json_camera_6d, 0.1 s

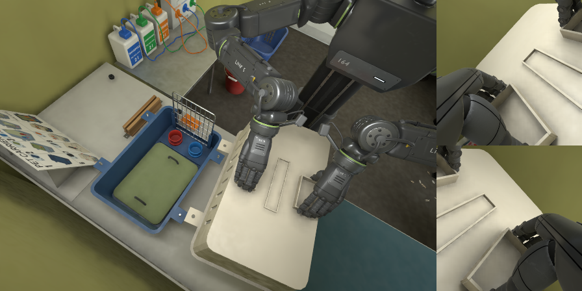R 86 63 549, -13 48 87, -24 84 -49, 81, tips 13 -10 103, 17 91 103, 3 88 105, -10 87 102, -23 81 89. L 227 122 539, -15 47 87, 49 -73 48, 81, tips 13 9 103, 17 -92 103, 4 -88 106, -10 -87 102, -24 -83 89. Base. Camera 903, 12 -44 -89
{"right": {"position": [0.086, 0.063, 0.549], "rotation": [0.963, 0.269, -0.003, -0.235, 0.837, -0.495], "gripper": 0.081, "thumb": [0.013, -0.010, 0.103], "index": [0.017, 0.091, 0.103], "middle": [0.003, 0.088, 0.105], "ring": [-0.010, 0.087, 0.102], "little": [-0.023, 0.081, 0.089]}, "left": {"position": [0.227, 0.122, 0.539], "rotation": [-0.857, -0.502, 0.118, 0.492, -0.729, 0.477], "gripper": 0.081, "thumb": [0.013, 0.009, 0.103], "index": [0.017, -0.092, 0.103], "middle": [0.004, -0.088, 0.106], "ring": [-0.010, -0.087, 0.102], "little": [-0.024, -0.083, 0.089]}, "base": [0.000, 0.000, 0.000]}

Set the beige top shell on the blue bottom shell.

{"right": {"position": [0.092, 0.016, 0.526], "rotation": [0.975, 0.221, 0.032, -0.177, 0.851, -0.494], "gripper": 0.072, "thumb": [0.015, 0.051, 0.097], "index": [0.017, 0.056, 0.107], "middle": [0.003, 0.066, 0.104], "ring": [-0.010, 0.078, 0.103], "little": [-0.023, 0.081, 0.089]}, "left": {"position": [0.237, 0.069, 0.520], "rotation": [-0.885, -0.454, 0.101, 0.444, -0.757, 0.479], "gripper": 0.072, "thumb": [0.014, -0.048, 0.098], "index": [0.017, -0.057, 0.108], "middle": [0.004, -0.067, 0.105], "ring": [-0.010, -0.078, 0.103], "little": [-0.024, -0.082, 0.089]}, "base": [0.000, 0.000, 0.000]}
